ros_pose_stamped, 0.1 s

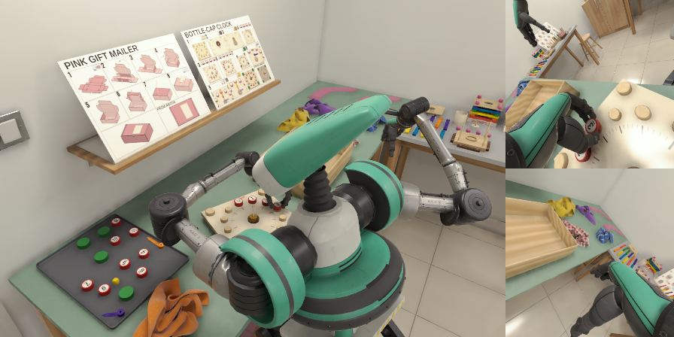R 223 -587 206, 1 2 -100, 65 -76 -1, 96, tips 15 -12 123, 21 106 124, 4 106 125, -13 107 122, -28 104 102. L 384 -177 59, 0 0 -100, 46 89 0, 23, tips 15 -28 124, 24 -65 125, 6 -66 125, -11 -43 56, -22 -42 51. Base. Camera -239 528 824, 61 -57 -55, -68 -73 1
right_pose: {position: {x: 0.2234, y: -0.5874, z: 0.2064}, orientation: {x: -0.938, y: -0.347, z: -0.008, w: 0.007}}
right_gripper: {position: 0.0960}
right_thumb: {thumb_x: 0.0150, thumb_y: -0.0120, thumb_z: 0.1231}
right_index: {index_x: 0.0211, index_y: 0.1057, index_z: 0.1242}
right_middle: {middle_x: 0.0040, middle_y: 0.1063, middle_z: 0.1253}
right_ring: {ring_x: -0.0125, ring_y: 0.1067, ring_z: 0.1216}
right_little: {little_x: -0.0281, little_y: 0.1044, little_z: 0.1022}
left_pose: {position: {x: 0.3843, y: -0.1769, z: 0.0593}, orientation: {x: -0.237, y: -0.972, z: -0.001, w: 0.003}}
left_gripper: {position: 0.0227}
left_thumb: {thumb_x: 0.0151, thumb_y: -0.0277, thumb_z: 0.1243}
left_index: {index_x: 0.0242, index_y: -0.0649, index_z: 0.1254}
left_middle: {middle_x: 0.0055, middle_y: -0.0659, middle_z: 0.1251}
left_ring: {ring_x: -0.0105, ring_y: -0.0428, ring_z: 0.0557}
left_little: {little_x: -0.0217, little_y: -0.0417, little_z: 0.0511}
base: {forward: 0.0000, left: 0.0000, turn_left: 0.000}

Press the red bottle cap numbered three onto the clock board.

right_pose: {position: {x: 0.2234, y: -0.5874, z: 0.2065}, orientation: {x: -0.938, y: -0.347, z: -0.008, w: 0.007}}
right_thumb: {thumb_x: 0.0149, thumb_y: -0.0120, thumb_z: 0.1231}
left_pose: {position: {x: 0.3848, y: -0.1766, z: 0.0540}, orientation: {x: -0.237, y: -0.972, z: -0.001, w: 0.002}}
left_gripper: {position: 0.0074}
left_thumb: {thumb_x: 0.0169, thumb_y: -0.0450, thumb_z: 0.1193}
left_index: {index_x: 0.0225, index_y: -0.0550, index_z: 0.1225}
left_middle: {middle_x: 0.0053, middle_y: -0.0580, middle_z: 0.1222}
left_ring: {ring_x: -0.0108, ring_y: -0.0432, ring_z: 0.0551}
left_little: {little_x: -0.0212, little_y: -0.0416, little_z: 0.0512}
